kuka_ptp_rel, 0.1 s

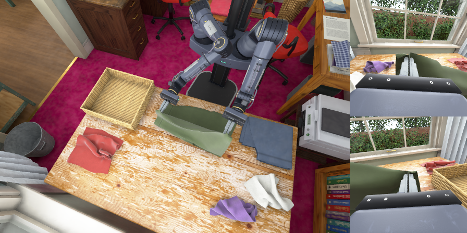R joints -48 103 -67 90 28 -47 45, 700 -106 921, 99 0 -11, 0 -100 0, 3. L joints -7 51 -28 101 -12 -58 7, 685 277 1029, 99 0 -10, 0 -100 -1, 2. Torso joints 564. Base. Camera 1032 231 1837, -33 -24 -91, -51 86 -4

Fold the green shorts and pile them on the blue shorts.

R: PTP_REL {A1 0.63, A2 0.24, A3 -0.37, A4 -1.27, A5 0.88, A6 0.01, A7 -0.57}
R: GRIP(0.0)
L: PTP_REL {A1 0.22, A2 0.60, A3 0.31, A4 -1.69, A5 0.23, A6 0.16, A7 0.20}
L: GRIP(0.0)
